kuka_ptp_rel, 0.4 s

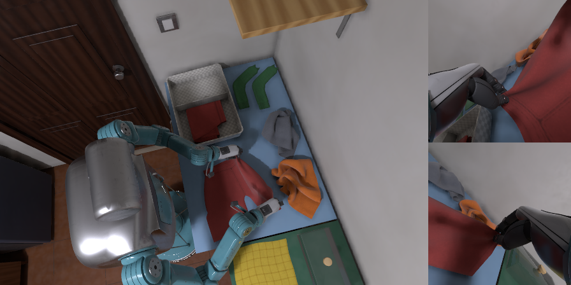R joints 30 22 -26 115 8 -70 27, 566 -162 924, 35 5 -94, 93 13 35, 0, tips 15 44 122, 21 56 125, 4 55 125. L joints 26 19 -44 121 -16 -82 49, 504 108 887, 35 2 -94, -94 -3 -35, 1, tips 16 -35 125, 22 -50 126, 9 -51 126. Torso joints 297. Base. Camera 358 -256 2044, 5 37 -93, 95 -32 -7

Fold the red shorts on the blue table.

R: PTP_REL {A1 -12.07, A2 4.01, A3 2.44, A4 12.86, A5 -6.19, A6 6.24, A7 2.74}
L: PTP_REL {A1 -6.99, A2 3.24, A3 -3.51, A4 6.43, A5 -11.55, A6 5.33, A7 4.11}
L: GRIP(0.0)
